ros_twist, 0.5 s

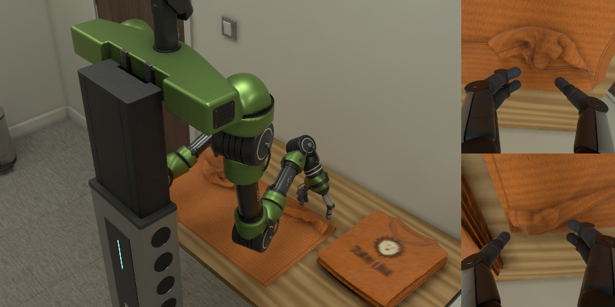R 485 -163 861, 9 0 -100, -1 100 0, 90, tips 0 -54 145, 12 53 147, -12 53 147. L 441 266 866, 9 0 -100, -1 100 0, 53, tips 0 35 146, 12 -35 147, -12 -35 147. Base. Camera -701 -1036 2109, 55 60 -58, 74 -67 0

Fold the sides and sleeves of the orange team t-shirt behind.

right_twist: {linear: {x: 0.025, y: 0.020, z: -0.027}, angular: {x: 0.04, y: -0.18, z: 0.01}}
right_gripper: {position: 0.076}
right_thumb: {thumb_x: 0.000, thumb_y: 0.013, thumb_z: 0.000}
right_index: {index_x: 0.000, index_y: -0.009, index_z: 0.000}
right_middle: {middle_x: 0.000, middle_y: -0.010, middle_z: 0.000}
left_twist: {linear: {x: 0.036, y: 0.004, z: -0.040}, angular: {x: -0.05, y: -0.02, z: 0.00}}
left_gripper: {position: 0.028}
left_thumb: {thumb_x: 0.000, thumb_y: -0.019, thumb_z: -0.004}
left_index: {index_x: 0.000, index_y: 0.013, index_z: -0.002}
left_middle: {middle_x: 0.000, middle_y: 0.014, middle_z: -0.003}
cmd_vel: {linear: {x: 0.000, y: 0.000}, angular: {z: 0.000}}
